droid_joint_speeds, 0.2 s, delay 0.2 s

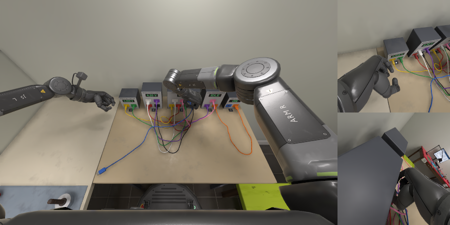R joints 94 5 -120 63 -93 100 -35, 524 -130 865, -9 -5 -99, 1 -100 5, 0, tips 16 37 106, 20 51 108, 7 45 63, -10 43 56, -22 42 51. L joints 95 67 -111 91 -61 43 -155, 482 287 912, -29 -61 -74, -94 3 34, 8, tips 18 -30 107, 18 -64 108, 7 -43 74, -10 -40 66, -21 -39 59. Torso joints 300. Base. Head 0 50. Camera 87 3 1384, 61 0 -79, 0 -100 0

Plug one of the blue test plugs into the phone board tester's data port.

[-0.03, -0.06, 0.01, -0.17, 0.03, 0.04, 0.02, 1.00, 0.000, 0.000, 0.000, -0.001, -0.010, -0.006, 0.000, 0.000, 0.000, 0.000, 0.000, 0.000, 0.000, 0.000, 0.000, 0.00, -0.01, 0.00, -0.01, 0.01, 0.00, -0.01, 0.92, 0.000, 0.000, 0.000, 0.000, 0.000, 0.000, 0.000, 0.000, 0.000, 0.000, 0.000, 0.000, 0.000, 0.000, 0.000, 0.000, 0.000, 0.000, 0.00, 0.00, 0.00]
